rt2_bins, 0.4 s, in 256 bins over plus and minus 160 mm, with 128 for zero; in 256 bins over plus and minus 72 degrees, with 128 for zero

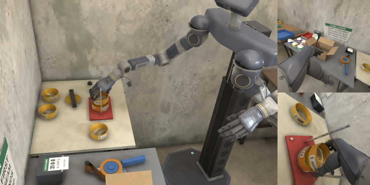R 629 -293 94, 28 -27 -92, 87 48 12, 96, tips 15 -10 124, 21 106 124, 4 103 126, -12 97 122, -28 98 106. L 278 392 380, 49 -50 -71, -78 -62 -11, 96, tips 15 12 123, 21 -106 124, 4 -106 125, -13 -107 122, -28 -104 102. Base. Camera 949 1037 1132, -32 -74 -59, -93 35 7

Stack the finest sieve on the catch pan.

0 127 128 126 128 128 128 31 128 128 128 128 128 128 128 128 128 128 128 128 128 128 128 128 128 128 128 128 128 0 128 128 128 128 128 128 128 128 128 128 128 128 128 128 128 128 128 128
